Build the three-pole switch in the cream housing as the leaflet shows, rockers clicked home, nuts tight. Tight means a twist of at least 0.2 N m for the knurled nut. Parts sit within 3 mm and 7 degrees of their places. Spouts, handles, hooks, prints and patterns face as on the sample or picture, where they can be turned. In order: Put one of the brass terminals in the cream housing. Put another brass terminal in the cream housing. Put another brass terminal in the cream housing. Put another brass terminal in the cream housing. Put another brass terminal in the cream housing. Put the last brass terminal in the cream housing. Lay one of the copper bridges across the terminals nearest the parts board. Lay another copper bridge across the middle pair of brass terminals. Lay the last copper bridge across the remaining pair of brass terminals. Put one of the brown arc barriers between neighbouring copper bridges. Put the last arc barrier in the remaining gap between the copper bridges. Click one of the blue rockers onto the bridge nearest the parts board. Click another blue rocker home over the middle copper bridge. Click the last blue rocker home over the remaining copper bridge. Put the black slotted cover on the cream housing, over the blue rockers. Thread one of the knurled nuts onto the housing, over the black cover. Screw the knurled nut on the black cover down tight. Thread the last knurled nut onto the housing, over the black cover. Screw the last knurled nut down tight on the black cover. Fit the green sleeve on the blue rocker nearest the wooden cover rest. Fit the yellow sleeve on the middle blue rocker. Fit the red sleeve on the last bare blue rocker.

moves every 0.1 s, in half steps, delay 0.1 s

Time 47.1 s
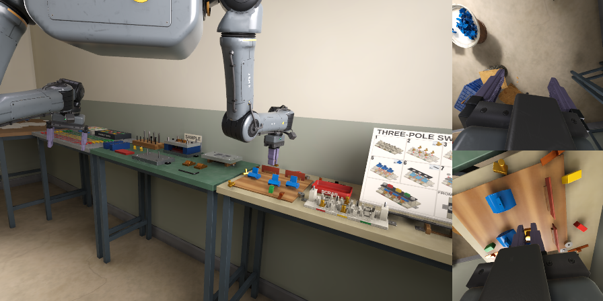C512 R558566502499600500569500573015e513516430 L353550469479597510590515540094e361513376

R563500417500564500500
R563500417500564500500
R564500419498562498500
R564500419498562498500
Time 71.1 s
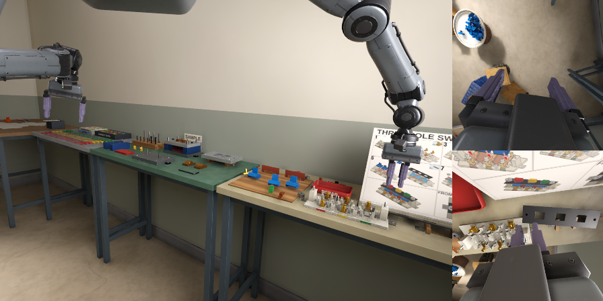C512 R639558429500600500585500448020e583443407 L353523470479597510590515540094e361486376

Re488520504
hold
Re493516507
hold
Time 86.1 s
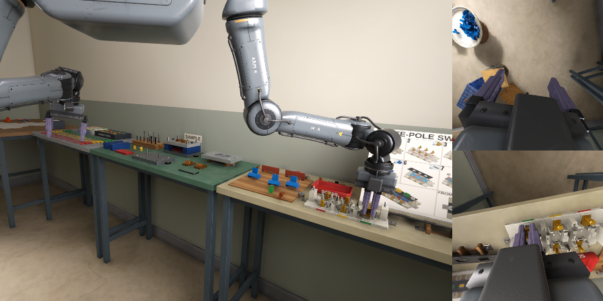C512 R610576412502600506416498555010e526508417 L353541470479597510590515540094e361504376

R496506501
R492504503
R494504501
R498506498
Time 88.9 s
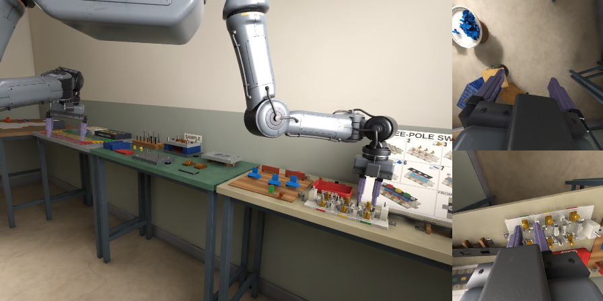C512 R607566413499600500416499554026e527508403 L353541469479597510590515540094e361504376

R422498559500494500500
R422500559500494500500e449504472
R423500561500496502500e452502477
R421500563500494502500e466500475
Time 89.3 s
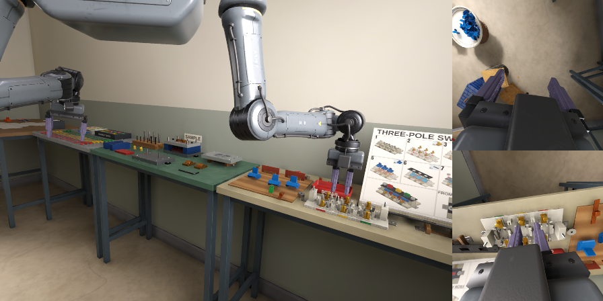C512 R591564426500600500414500551026e517510396 L352541469479597510590515540094e361504376

R421502561500494500500
R422502559500494500500
R423508561500494500500
R425518561500496500500
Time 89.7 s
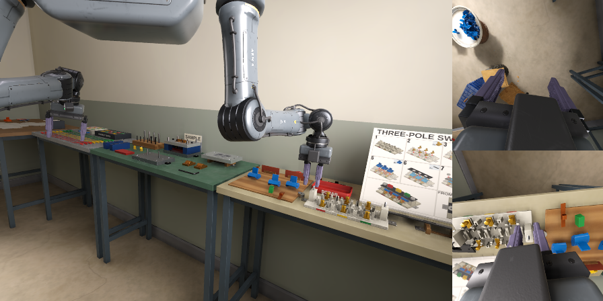C512 R574565440500600500412500547026e511509390 L352541469479597510590515540094e361504376

R430526556500496500500e462504514
R441528546500496500500e459504521
R458520531502496500500e474504516
R480508515e487502508
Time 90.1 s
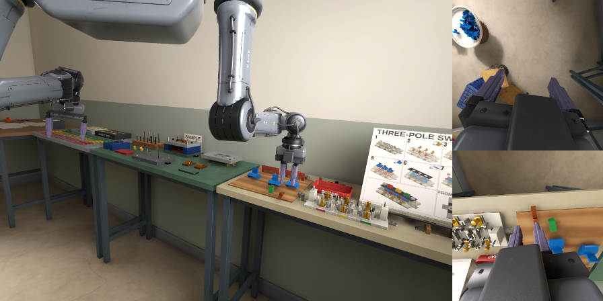C512 R558570452500600499410500544026e505510391 L352541470479597510590515540094e361504376

R495504505e493500505
R500504502e493500505
R500504502e495500505
Re498500502
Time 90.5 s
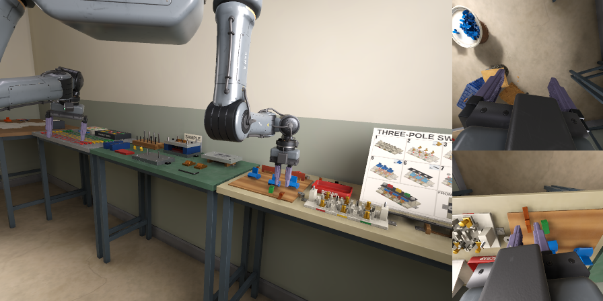C512 R556571454500600500410500543026e502510393 L353541469479597510590515540094e361504376

hold
hold
R502504500
R502508500
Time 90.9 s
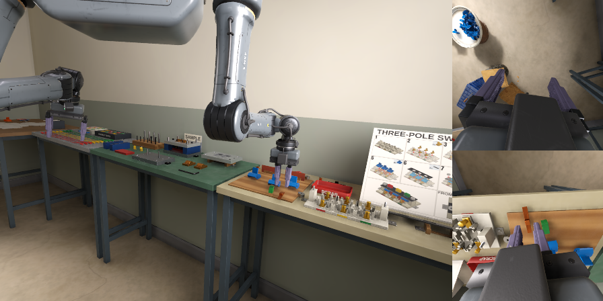C512 R556572454500600500410500543026e502510393 L353541470479597510590515540094e361504376

R502518500
R502528500
R498532500
R498530500498500500500
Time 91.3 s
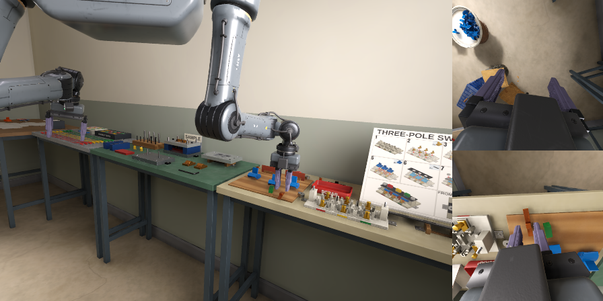C512 R556577454500600500410500543026e497510398 L353541470479597510590515540094e361504376

R500522500
R502510500
R500504500
hold
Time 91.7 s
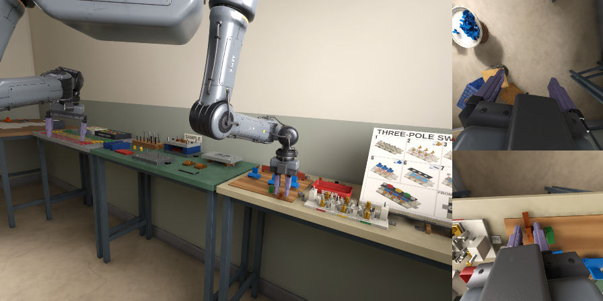C512 R556581454500600500410500543026e492510404 L353541470479597510590515540094e361504376

R500500500
R500500500500500500474
hold
hold
hold
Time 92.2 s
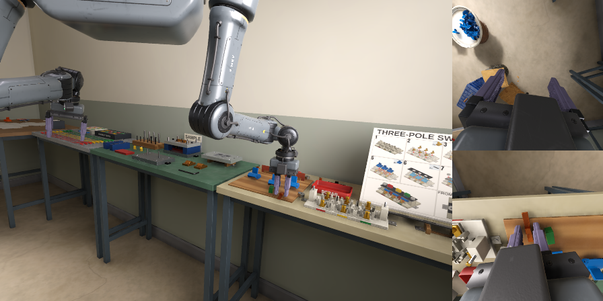C512 R556581454500600500410500543018e492510404 L352541470479597510590515540094e361504376

hold
hold
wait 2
R502492500
R502482500
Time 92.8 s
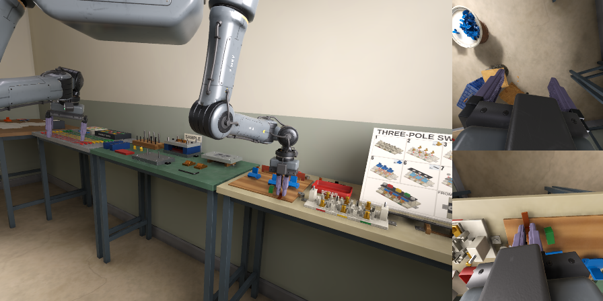C512 R556581454500600500410500543011e492510404 L352541470479597510590515540094e361504376

R504462499
R510444496
R528438487500504502500e577494439
R551442478500506502500e570492456
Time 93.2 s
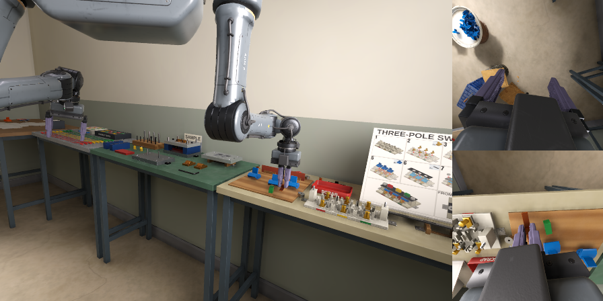C512 R558571453500600499410501543011e503511395 L352541470479597510590515540094e361504376

R574458470500508500500
R592476465500512500500
R597490464500512500500
R596498464500510500500
